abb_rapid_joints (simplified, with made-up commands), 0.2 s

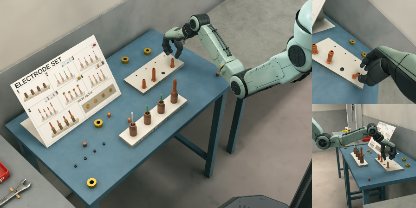R joints 36 29 80 11 -73 -17, 656 -357 101, 0 0 -100, 95 -32 0, 26, tips 19 34 149, 31 79 150, 8 79 150, -14 49 79. Torso joints 734. Base. Camera 103 1056 1402, 28 -62 -74, -91 -41 0
MoveAbsJ [36.5,28.6,79.6,11.0,-72.7,-17.4], v10, fine, tool0;
g_MoveTo 25.6;
Set_thumb [18.9,34.0,149.1];
Set_index [30.9,78.8,150.1];
Set_middle [8.1,78.6,150.1];
Set_ring [-13.7,48.6,79.5];
Set_torso [734.1];
Set_base [0.0,0.0,0.0];

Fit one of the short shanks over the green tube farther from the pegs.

MoveAbsJ [36.4,28.2,77.7,11.1,-70.5,-17.9], v80, fine, tool0;
g_MoveTo 18.1;
Set_thumb [19.0,39.5,149.0];
Set_index [30.9,74.8,150.1];
Set_middle [8.1,74.6,150.1];
Set_ring [-13.7,48.7,79.2];
Set_base [0.1,0.0,0.0];
